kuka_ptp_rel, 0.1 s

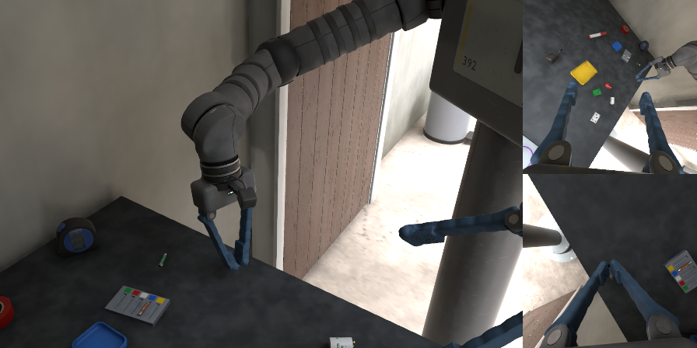R joints 64 16 -71 78 -142 107 -85, 563 -2 44, -5 19 -98, 95 31 1, 4. L joints 7 52 24 127 -130 108 -19, 465 346 265, 55 -49 -67, -35 -87 35, 124. Camera 742 630 647, -28 -79 -54, -94 34 0

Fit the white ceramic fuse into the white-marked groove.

R: PTP_REL {A1 -0.05, A2 -0.42, A3 0.82, A4 -1.19, A5 -0.42, A6 -0.58, A7 2.18}
R: GRIP(4.3)
